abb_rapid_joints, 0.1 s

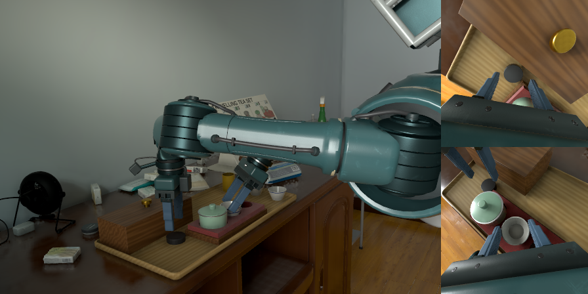R joints 52 25 -56 104 -129 74 12, 514 -7 62, 39 47 -79, 77 -64 0, 57. L joints 98 23 -110 69 -78 77 68, 570 151 60, 1 0 -100, 43 -90 0, 62. Torso joints 324. Base. Camera -59 784 438, 59 -78 -22, -80 -59 -4
T_ROB_R: MoveAbsJ [51.8,25.4,-55.6,103.6,-129.0,73.6,11.5], vmax, fine, tool0;
T_ROB_R: g_MoveTo 56.8;
T_ROB_L: MoveAbsJ [97.5,23.3,-109.8,68.7,-77.6,77.0,68.3], vmax, fine, tool0;
T_ROB_L: g_MoveTo 62.3;
Set_torso [324.1];
Set_base [0.0,0.0,0.0];

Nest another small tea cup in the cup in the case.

T_ROB_R: MoveAbsJ [51.6,25.6,-55.6,103.7,-128.7,73.3,11.0], vmax, fine, tool0;
T_ROB_R: g_MoveTo 71.8;
